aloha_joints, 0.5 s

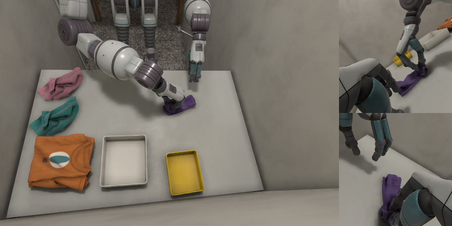R joints 44 12 -45 91 48 -75 -30, 620 123 41, 0 -3 -100, 24 97 -3, 0, tips 21 45 154, 31 66 155, 5 65 154. L joints -12 19 2 133 12 -50 7, 488 250 74, 37 -3 -93, -92 10 -37, 42, tips 21 -27 153, 30 -89 155, 6 -89 155. Torso joints 549. Base. Camera 1018 -44 822, -40 18 -90, 15 98 13
[-0.201, 0.337, 0.031, 2.315, 0.215, -0.864, 0.131, 0.35, 0.021, -0.027, 0.153, 0.030, -0.089, 0.155, 0.006, -0.089, 0.155, 0.767, 0.205, -0.780, 1.580, 0.845, -1.306, -0.527, 0.00, 0.021, 0.045, 0.154, 0.031, 0.066, 0.155, 0.005, 0.065, 0.154, 0.549, 0.000, 0.000, 0.000]

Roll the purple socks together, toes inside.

[-0.202, 0.337, 0.032, 2.314, 0.217, -0.864, 0.131, 0.35, 0.021, -0.027, 0.153, 0.030, -0.089, 0.155, 0.006, -0.089, 0.155, 0.893, 0.130, -0.889, 1.487, 0.768, -1.511, -0.451, 0.00, 0.025, 0.074, 0.142, 0.029, 0.047, 0.147, 0.007, 0.057, 0.150, 0.549, 0.000, 0.000, 0.000]
